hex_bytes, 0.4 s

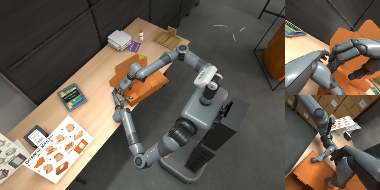R -173 1230 772, -10 99 9, -78 -2 -63, 56, tips 16 10 123, 27 83 125, 6 83 124, -16 84 121. L -192 1267 777, 54 28 79, 82 0 -57, 96, tips 28 33 110, 31 -126 110, 6 -124 113, -19 -119 114. Base. Camera 2237, -3 86 51, 100 4 0

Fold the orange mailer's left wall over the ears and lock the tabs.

82C7F89B59018307CB6EB7FE8168008008008008008008007FD7F08008667EF7BE7F7802804000800800800800800800800800800800800800800800800
